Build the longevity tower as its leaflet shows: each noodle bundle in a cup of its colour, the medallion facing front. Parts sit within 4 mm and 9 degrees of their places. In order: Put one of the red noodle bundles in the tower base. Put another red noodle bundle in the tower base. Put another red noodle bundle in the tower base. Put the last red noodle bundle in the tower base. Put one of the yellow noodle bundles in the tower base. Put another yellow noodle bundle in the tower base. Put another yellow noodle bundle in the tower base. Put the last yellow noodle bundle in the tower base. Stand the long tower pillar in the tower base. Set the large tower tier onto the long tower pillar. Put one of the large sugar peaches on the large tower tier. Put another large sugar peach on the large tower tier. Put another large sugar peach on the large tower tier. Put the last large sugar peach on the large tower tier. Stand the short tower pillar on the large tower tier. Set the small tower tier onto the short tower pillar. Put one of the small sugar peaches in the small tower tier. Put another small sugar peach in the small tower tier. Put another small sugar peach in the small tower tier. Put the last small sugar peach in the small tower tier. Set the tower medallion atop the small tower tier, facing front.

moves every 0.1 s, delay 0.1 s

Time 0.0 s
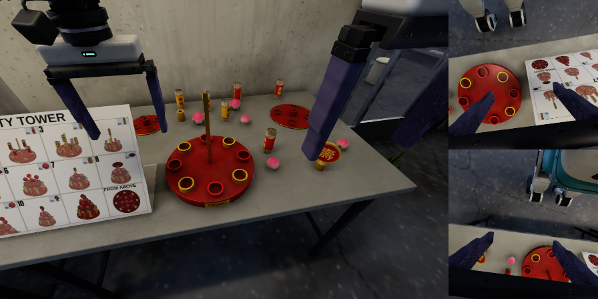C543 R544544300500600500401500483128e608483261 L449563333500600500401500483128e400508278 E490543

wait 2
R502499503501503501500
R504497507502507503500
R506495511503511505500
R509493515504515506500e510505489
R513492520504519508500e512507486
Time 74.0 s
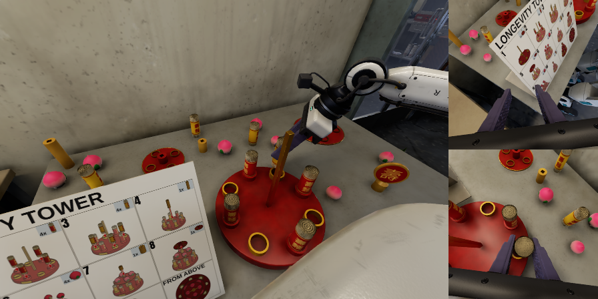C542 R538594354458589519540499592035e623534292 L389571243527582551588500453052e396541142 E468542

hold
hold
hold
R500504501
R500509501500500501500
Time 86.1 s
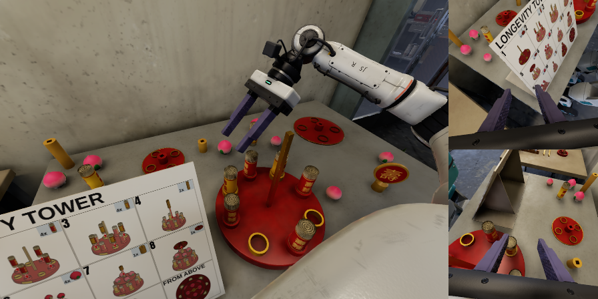C542 R505576347441575471456500590063e601548321 L389571243527582551588500453052e396541142 E468542

R517504548501509497500
R517511547501509497500
R517515547502509497500
R517516547502509497500
R517517546501509497500
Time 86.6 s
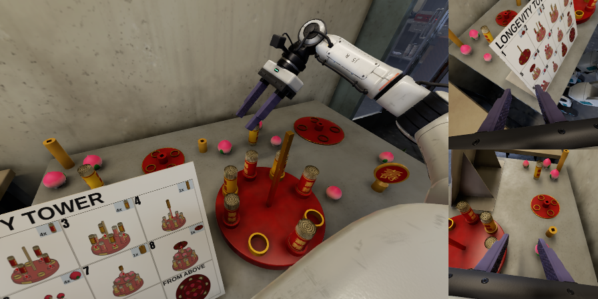C542 R515579373441578482471500596063e596548325 L389571243527582551588500453052e396541142 E468542

R517518547501509497500
R517518546502509497500
R515518540502508497500
R512517532501507498500
R507517521501505498500
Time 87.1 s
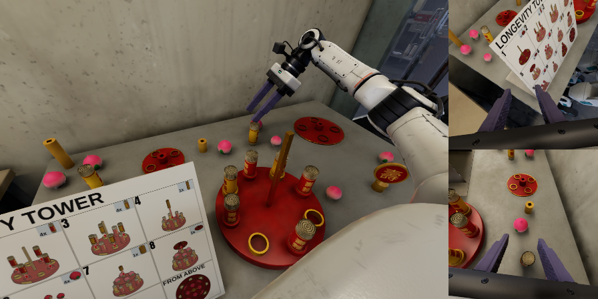C542 R524588397442581491486501599063e585548331 L389571243527582551588500453052e396541142 E468542

R504516511
R502510505
hold
hold
hold
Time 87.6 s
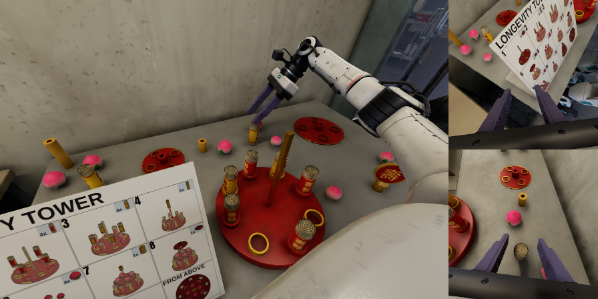C542 R526594401443582494490500599063e581549333 L389571243527582551588500453052e396541142 E468542

R499513499
R499526499
R500532500
R500532500
R499527500
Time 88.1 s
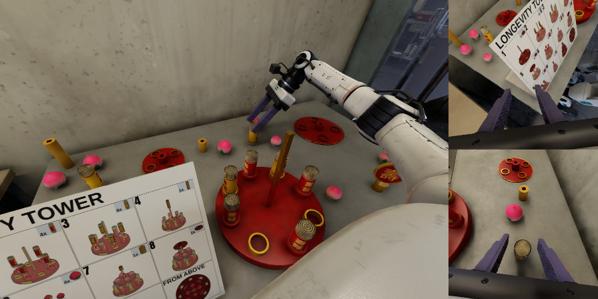C542 R526605401443582494490500599063e581553332 L389571243527582551588500453052e396541142 E468542

R499520500501501500460
R500511500501501500460
R501504500500500500460
hold
R500501501500500500460
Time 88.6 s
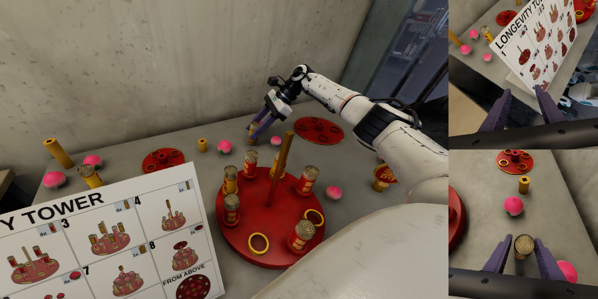C542 R525612401443582495490500600038e581556331 L389571243527582551588500453052e396541142 E468542

R500500501500500500490
R500500500500500500490
R500500500500500500490
hold
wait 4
R501488499
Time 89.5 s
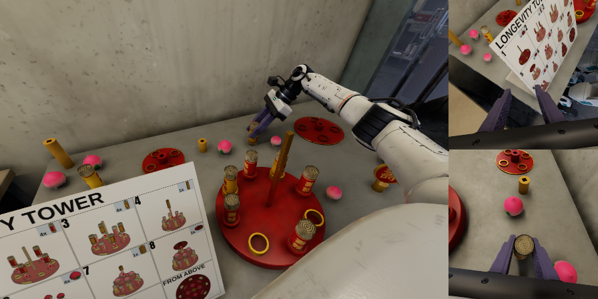C542 R525612401443582494490500600035e581556331 L389571243527582551588500453052e396541142 E468542

R501474498500499500500
R501461496500498500500
R501453492500497500500
R504451485500497500500
R507454478500497500500
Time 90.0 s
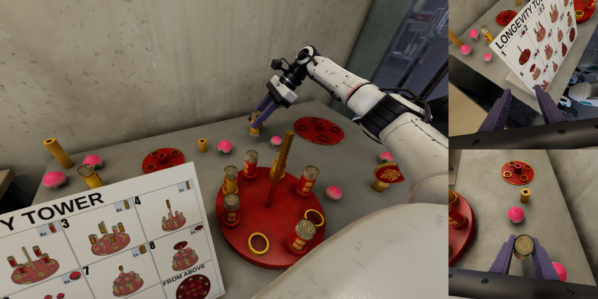C542 R526597399443582493488499599035e584551331 L389571243527582551588500453052e396541142 E468542

R510461470499496500500
R511467463499496500500
R513474458499496501500
R515481454499496501500
R515487452499496501500
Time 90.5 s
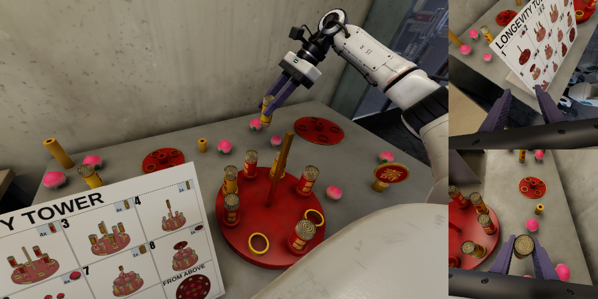C542 R531576381444582490482499598035e599545323 L389571243527582551588500453052e396541142 E468542

R515492451499496500500
R516495450499496500500
R516496450499496501500
R515497450499496501500
R515498450499497500500e522482458
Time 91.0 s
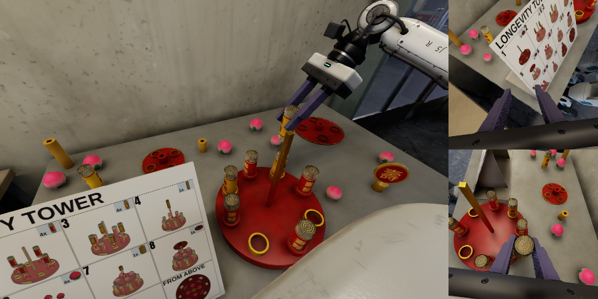C542 R540571354445582487475499597035e618537303 L389571243527582551588500453052e396541142 E468542

R516499451499497500500e519487456
R516502451499496501500
R516509452499496501500
R515516454499496500500
R513526460499496500500
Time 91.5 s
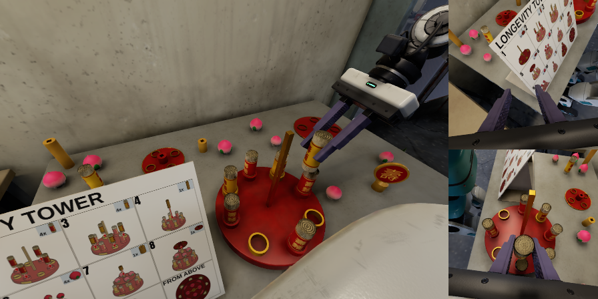C542 R548573327445582484470499595035e628528277 L389571243527582551588500453052e396541142 E468542

R510534469499497500500
R507537480499497500500
R504535489500497500500
R502528495
R502519498
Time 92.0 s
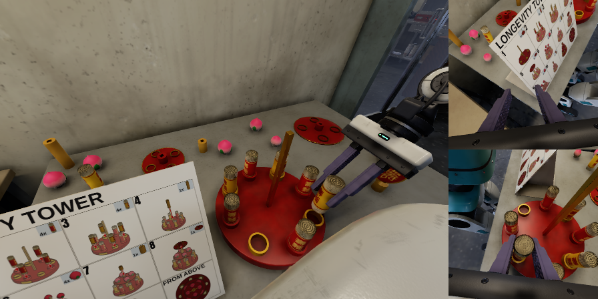C542 R553591311446582479464500593035e629526262 L389571243527582551588500453052e396541142 E468542

R501509500
hold
R500500500
hold
R500501500
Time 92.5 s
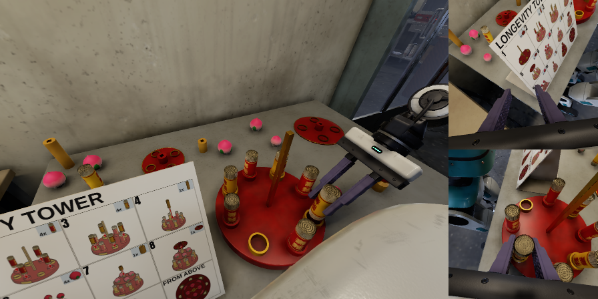C542 R553596311446582479463500593035e629526263 L389571243527582551588500453052e396541142 E468542

R500504500
R500508500
R501510500
R501510500
R500511500
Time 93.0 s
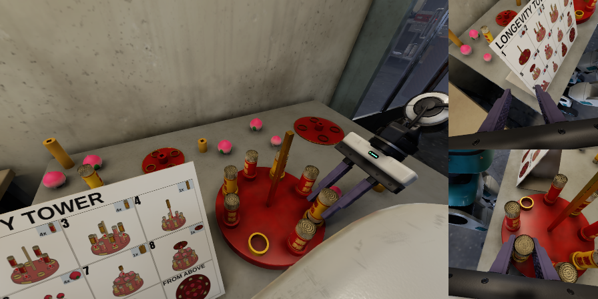C542 R553600311446582479463500593035e629526263 L389571243527582551588500453052e396541142 E468542

R500511501500500499500e501505504
R500509500e501505503
R500506500e500501502
R500503500
hold
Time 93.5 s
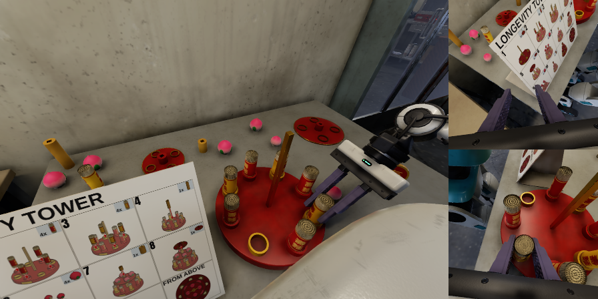C542 R553604311447582479463500593035e629527265 L389571243527582551588500453052e396541142 E468542

hold
R500501500500500500517
hold
hold
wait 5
R500487501 L500489500
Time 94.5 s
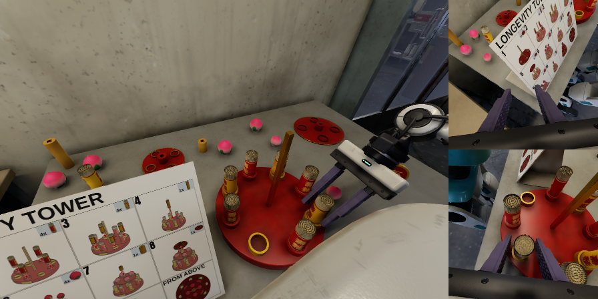C542 R553605311447582479463500593052e629527265 L389571243527582551588500453052e396541142 E468542

R500473501500501500500 L502476500
R501461503500503500500 L507465502
R502452507500505501500 L513458504
R504451515500506501500 L521459507
R506454523499506500500 L528464509
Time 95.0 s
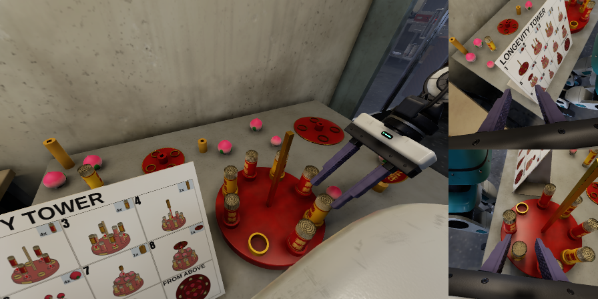C542 R554585314446582483469499595052e629526261 L393554244527582551588501453052e391540147 E468542

R508460532499506500500 L530472510
R510468539499506501500 L527481509
R511478545500507501500 L518495505
R512486549500507500500 L509505503
R513492552500506500500 L503506501
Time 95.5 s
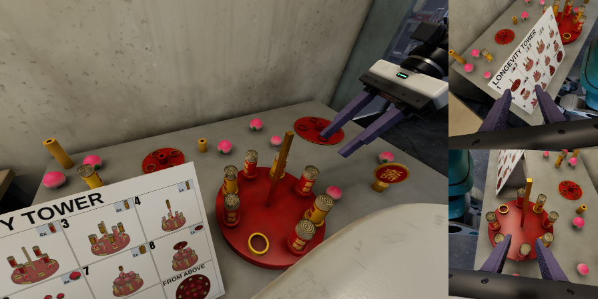C542 R560567334444582489481500598052e628526272 L406544248527582551588501453052e384537157 E468542

R514497553500506500500
R515500553501507500500
R514502552501507500500
R512504546500506499500
R510506538500505499500
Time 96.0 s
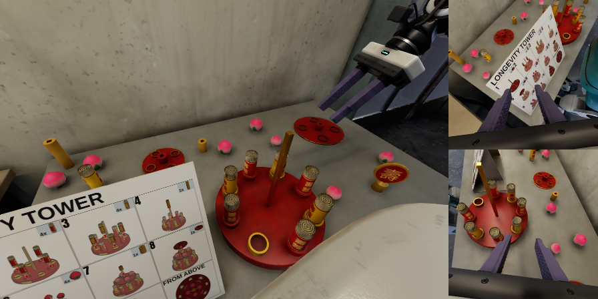C542 R568566362442581495492501600052e623531293 L407545248527582551588500453052e385537156 E468542

R507510526501504499500
R504512514
R502508506
R500503502
hold
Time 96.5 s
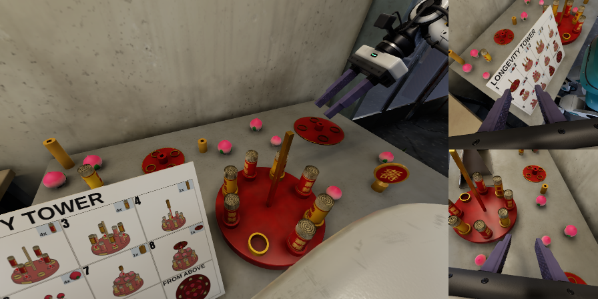C542 R570570372443582498497500600052e618536302 L407545248527582551588500453052e385537156 E468542

hold
B500500499
B500500491
B500500476
R501500499 L501500501 B500500459
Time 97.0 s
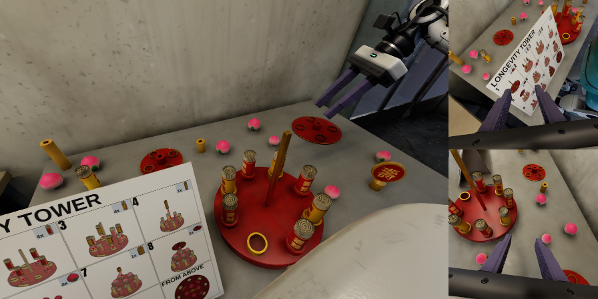C542 R570570372443582498497500600052e618536303 L407545248527582551588500453052e385537155 E468542

B500500446
R502501500500501500500 B500500438
B500500436
B500500439
B500500447
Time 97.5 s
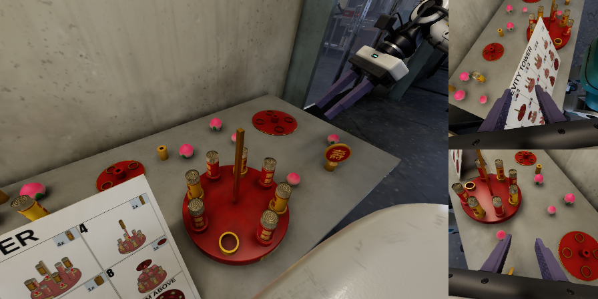C542 R571570372443582499498500600052e617535304 L407545248527582551588500452052e386537153 E468542

B500500459
R499500500 B500500475
hold
R498500500500499500500 L499500499
hold
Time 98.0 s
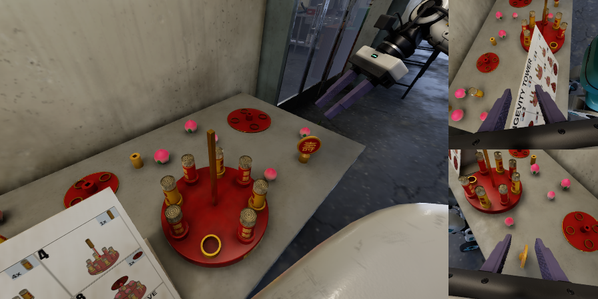C542 R571570372443582499498500600052e619535301 L407545248527582551588500452052e384537156 E468542

hold
hold
E504501
E523503
E550505
E571507
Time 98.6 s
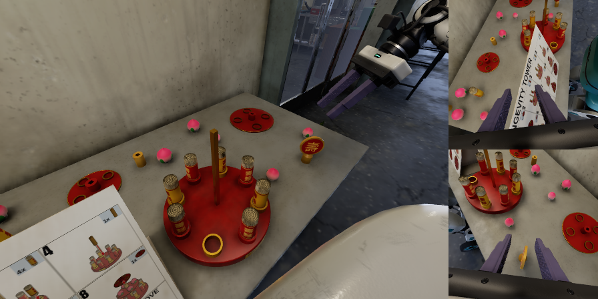C542 R574570370443582500500500600052e620536298 L407545251529582550587500450052e383537159 E470542

E572507
E551505
hold
hold
hold
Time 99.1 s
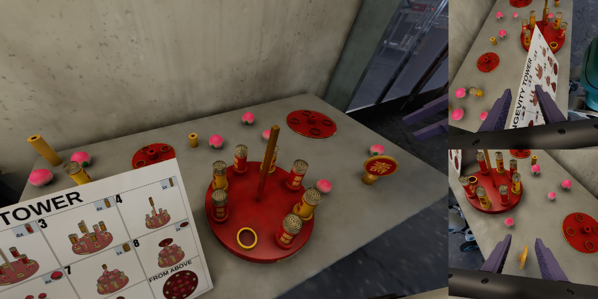C544 R612569340446582517530500595052e634535258 L417544278543582539567500426052e365537198 E487544

hold
hold
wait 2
B498500491
B494500474
R501500499 B491500457
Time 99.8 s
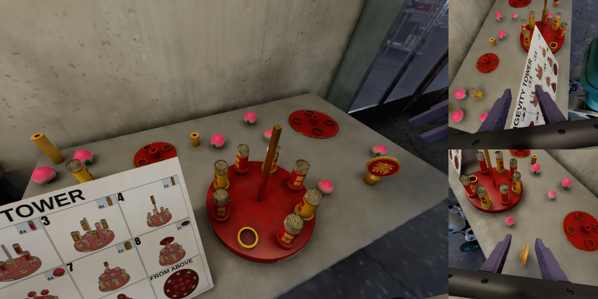C544 R613570339446582518531500595052e634535258 L417544279543582538566500425052e365537198 E488544

R502500498 B489501450
R501500499 L501500501 B489501453
B492500466
L499500500 B497500484
R498501502
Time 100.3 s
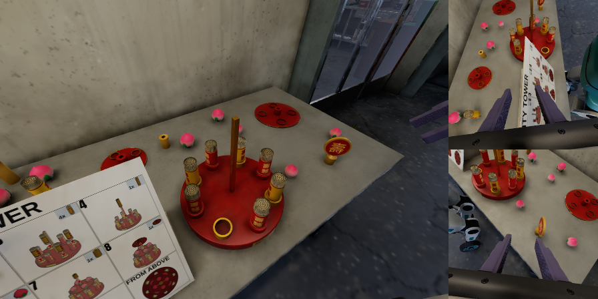C544 R614569339446582518532500595052e634535257 L417544279543582538566500425052e364537200 E488544

hold
hold
hold
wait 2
E506500
E523500
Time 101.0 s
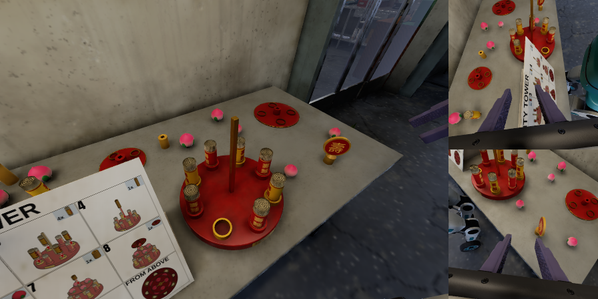C544 R613570339446582518531500595052e635535256 L417544279543582538566500425052e365537200 E488544

E543500
E549500
E536500
hold
hold
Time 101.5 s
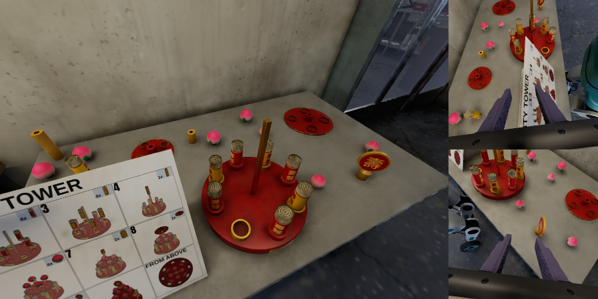C544 R630570316450582527548500588052e636535231 L427544293549582530552500414052e361537225 E499544

hold
hold
hold
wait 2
L499499504
L496499514500499499500
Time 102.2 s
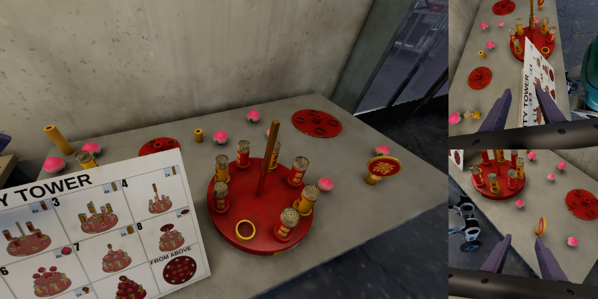C544 R632570313451582529550500586052e636535228 L428544295550582529550500413052e360537228 E500544

L491499527500497497500
L486501539500495497500
L481505550499493498500
L476512559499491498500
L471521564498490500500e505498529
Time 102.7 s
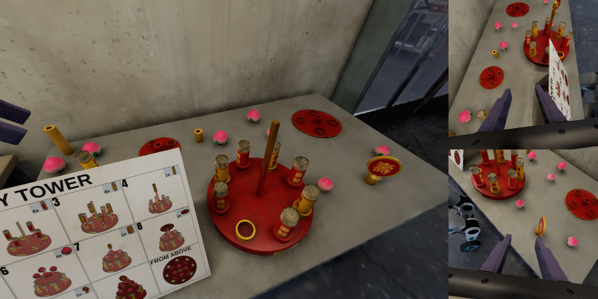C544 R632570313451582529550500586052e636535228 L421545316551580532557497418052e361536237 E500544

L466529563497490503500e506497529
L464534558497489505500e507497529
L465538551497489507500e507501525
L467537541497491508500e507501522
L471532531498493508500e506500517
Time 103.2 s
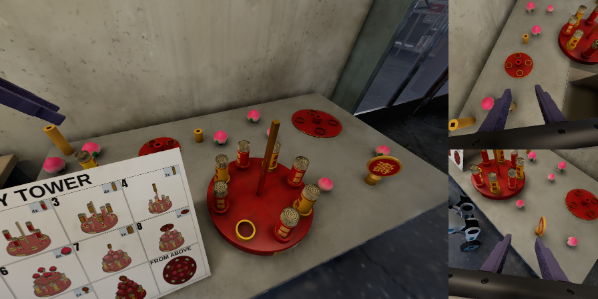C544 R632570313451582529550500586052e636535228 L403563347539585534571496430052e364535254 E500544

L478525521498495507500
L486515512499497505500
hold
L499500501
L500500500
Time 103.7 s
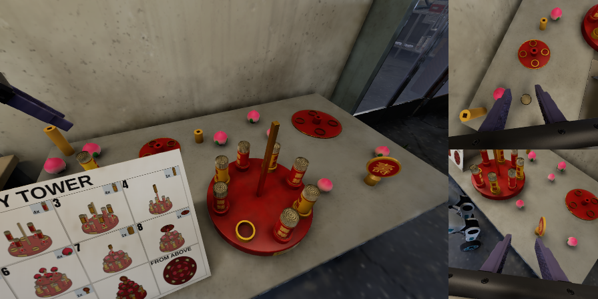C544 R632570313451582529550500586052e636535228 L395573355530589534575500434052e367536261 E500544

L500500500
L500501500500500500511
L500511500
L500524500
L500532500
L499535500501499500500
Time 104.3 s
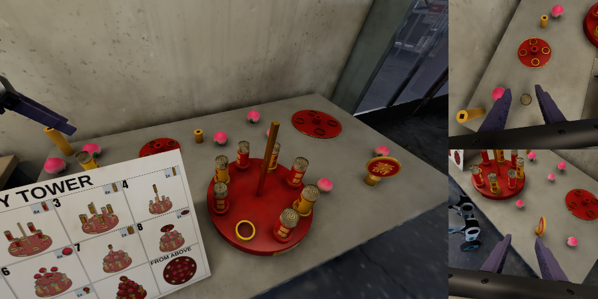C544 R632570313451582529550500586052e636535228 L395578355530589534575500434052e366537260 E500544

L500530500
L500523499
L500515500
L500509500
L500505500
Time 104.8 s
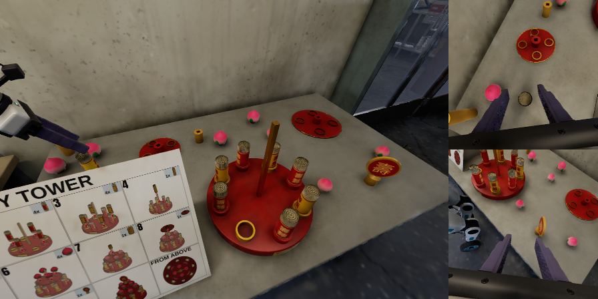C544 R632570313451582529550500586052e636535228 L395593355529589535576500435063e365541257 E500544

hold
hold
L500512500499500500500
L499524500
L500532500
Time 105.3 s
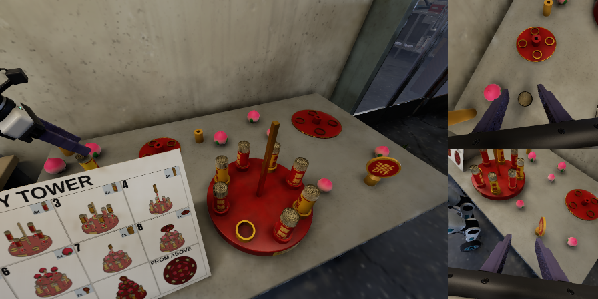C544 R632570313451582529550500586052e636535228 L394596355529589534576500435063e365541257 E500544

L500533499
L500527499
L500519500500500500460
L500511500500500500460
L500505500500500500460
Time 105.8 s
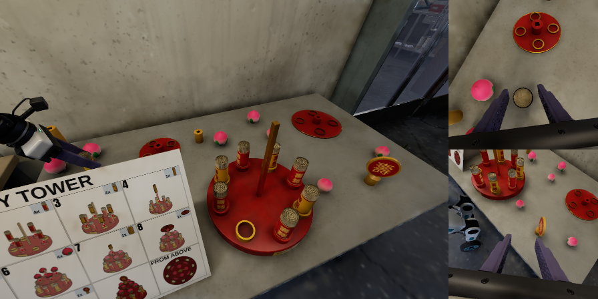C544 R632570313451582529550500586052e636535228 L394612355530589534576500435063e366545257 E500544

hold
L500500500500500500460
L500500500500500500463
hold
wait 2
L503488500
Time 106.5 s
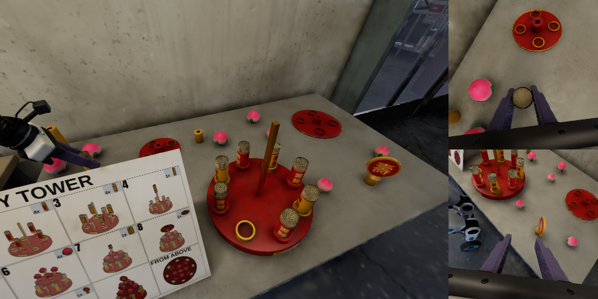C544 R632570313451582529550500586052e636535228 L394613355530589534576500435035e366545257 E500544

L509477500
L524473498500499500500
L538473497500498500500e500491503
L544475497500498500500e502491507
L546477497500498500500e504494511
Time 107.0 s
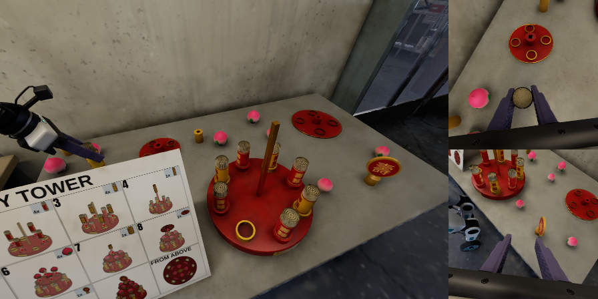C544 R632570313451582529550500586052e636535228 L405602354529589535577500436035e366542258 E500544

L547479497500498499500e506495514
L547479497500498499500e508495517
L548480496500498499500e510494520
L548481495500498500500e512493522
L547480494500498500500e513490522
